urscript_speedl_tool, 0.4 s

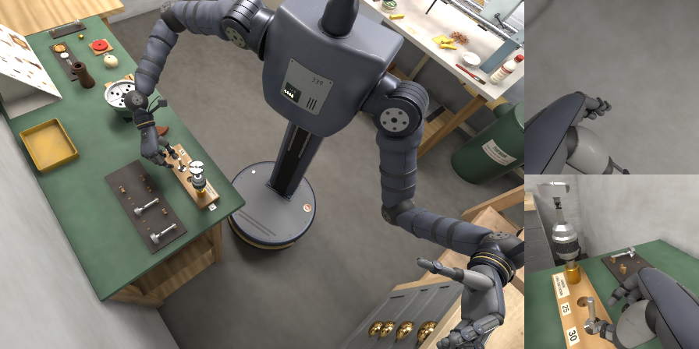R -212 885 496, 57 81 -15, -13 -9 -99, 12, tips 16 28 124, 15 66 125, 7 44 69, -10 41 62, -21 39 57. L 333 450 30, -100 -4 4, 3 23 97, 96, tips 15 12 123, 21 -106 124, 4 -106 125, -13 -107 122, -28 -104 102. Base. Camera 962, 10 88 46, 99 -12 0

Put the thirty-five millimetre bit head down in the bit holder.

speedl(in_tool([-0.016, 0.081, -0.054, -0.06, -0.57, -0.41]), a=5) # right
rq_move(230) # right
set_thumb([0.000, 0.006, 0.000]) # right
set_index([-0.001, -0.003, 0.000]) # right
set_middle([-0.001, 0.001, 0.010]) # right
set_ring([0.000, -0.002, 0.008]) # right
set_little([-0.002, 0.000, 0.005]) # right
speedl(in_tool([0.000, 0.000, 0.000, 0.00, 0.00, 0.00]), a=5) # left
rq_move(0) # left
set_thumb([0.000, 0.000, 0.000]) # left
set_index([0.000, 0.000, 0.000]) # left
set_middle([0.000, 0.000, 0.000]) # left
set_ring([0.000, 0.000, 0.000]) # left
set_little([0.000, 0.000, 0.000]) # left
set_base([0.000, 0.000, 0.000])
